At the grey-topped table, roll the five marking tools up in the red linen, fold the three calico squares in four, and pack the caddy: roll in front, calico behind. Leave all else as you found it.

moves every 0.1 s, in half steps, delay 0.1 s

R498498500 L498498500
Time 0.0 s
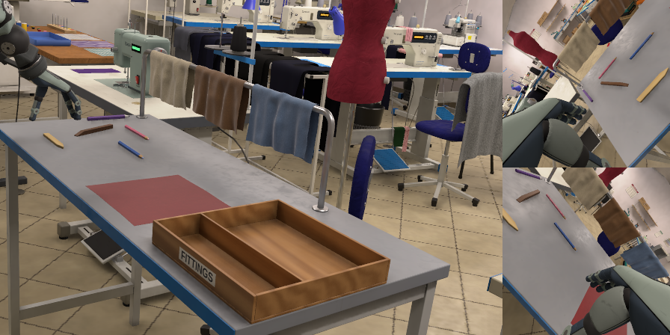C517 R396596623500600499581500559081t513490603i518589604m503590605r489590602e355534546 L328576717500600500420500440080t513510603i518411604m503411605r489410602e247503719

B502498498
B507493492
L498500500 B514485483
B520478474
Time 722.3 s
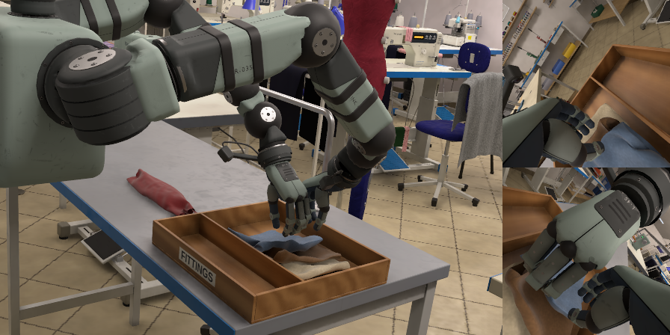C517 R542613537500600500441500581023t513521604i517557605m503557605r489558602e523519482 L529611529505600505441499581024t512479604i518442605m503442605r490442602e460520568

L496494502r500499500
hold
hold
hold
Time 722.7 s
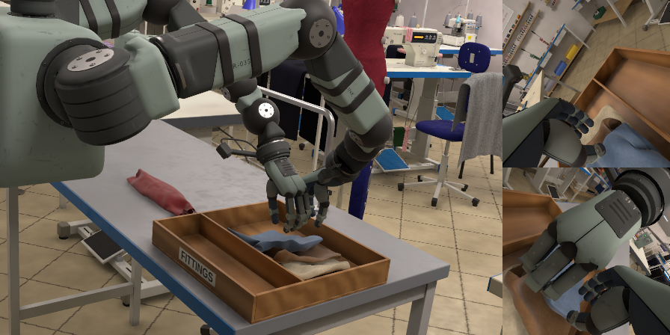C517 R542613537501600499441501581026t513520604i517558605m503559605r489559602e522519483 L529611529505600505441499581026t512480604i518441605m503441605r490441602e460520569

hold
R491486505500506500500t500499500i500501500m500501500 L487488513498496500500
R487476511500510500500r500501500 L478476524498492502500t500501500i500499500m500499500r500499500
R483470514500512500500 L473470530498490502500
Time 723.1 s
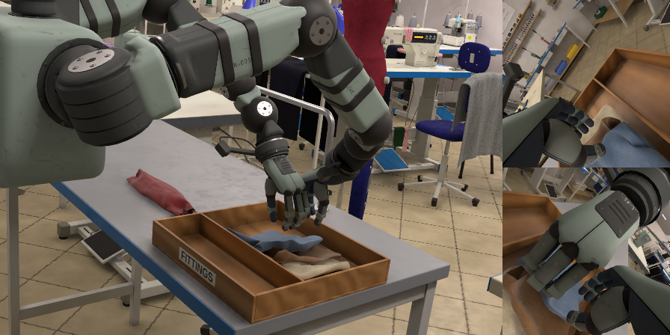C517 R541610538501600499444501583027t513520604i517559605m503559605r489560602e521516483 L527608531505600504439500579026t512480604i518441605m503441605r490440602e458518571

R483470512500514500500t500499500i500501500m500501500 L473470532498490502500t500502500
R483472512502514500500 L475472532498490502500i500499500m500499500
R485472513502512500500t500498500i500502500m500501500r500501500 L475474530498492502500m500499500r500499500
R487472513500512500500t500499500 L475474528498492502500
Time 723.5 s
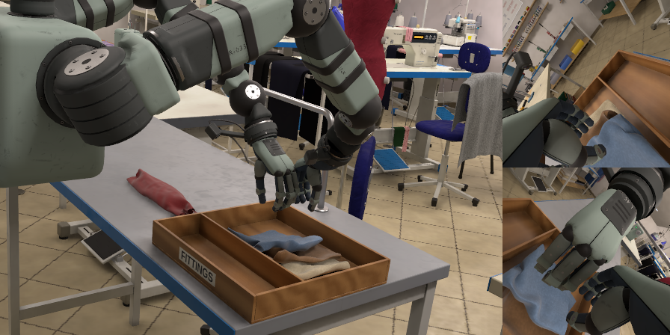C517 R538605541500600500453500588029t512519604i517560605m503560605r489560602e518510482 L521602538503600503433500574029t512482604i518440605m503440605r489440602e452512576

R485472513500512500500t500499500m500501500r500501500 L475472528498490502500t501501500i500499500m500499500r500499500e469484525
R483472512500512500500t500499500 L473472530498490502500e467486525
R483472512500514500500i500501500m500501500r500501500 L473472530498490502500i500499500m500499500r500499500e468484521
R485472513500514500500t500499500 L473472530500490502500t500501500e468482517
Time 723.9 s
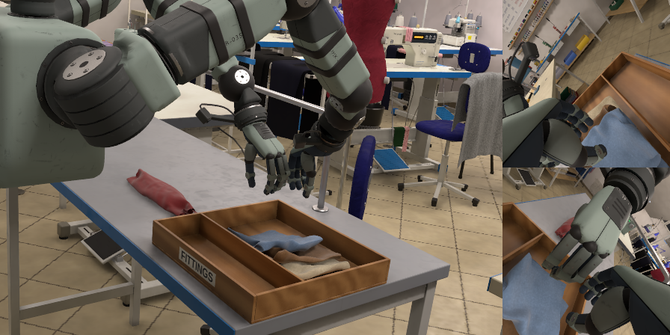C517 R535599544500600500462500592031t512518604i517561605m503561605r489561603e514504482 L516597544502600501428501569031t513482604i518439605m503439605r489439602e444508581

R487472511500512500500t500499500m500501500 L475472528500490502500i500499500m500499500r500499500
R487474509500510500500 L480476524498492502500
R489480507500510500500 L482480520498494502500
R491484505502508500500 L487486515500496502500
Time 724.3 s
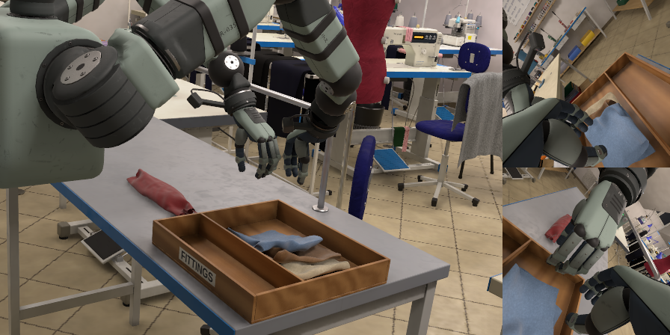C517 R533594547500600500470500595033t512517604i517562605m503562605r489562603e511499482 L511592550501600500423501564032t513483604i518438605m503438605r489438602e438504585

R492490503500504500500 L489490509500496500500
R496494502500502500500 L494494503500498500500
hold
hold
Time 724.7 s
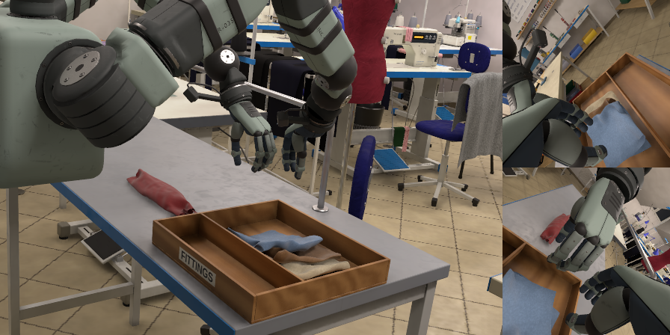C517 R532592547500600500472500596033t512517604i517562605m503562605r489562603e510498482 L510590551500600500422500563032t513483604i518438605m503438605r489438602e436503585

hold
R498498498
hold
R500498496
L500500498
hold
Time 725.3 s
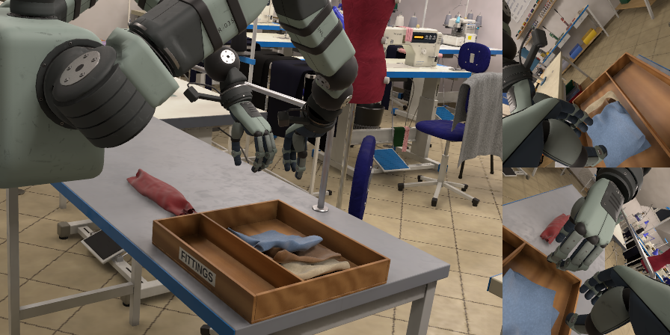C517 R533592547500600500472500596033t512517604i517562605m503562605r489562603e510498482 L510591551500600500422500563032t513483604i518438605m503438605r489438602e436503585

hold
hold
R500504498500498500500 L503504492500502498500
R505508494500494500500 L509510487502506498500
R511514493502490500500 L520518480502508498500
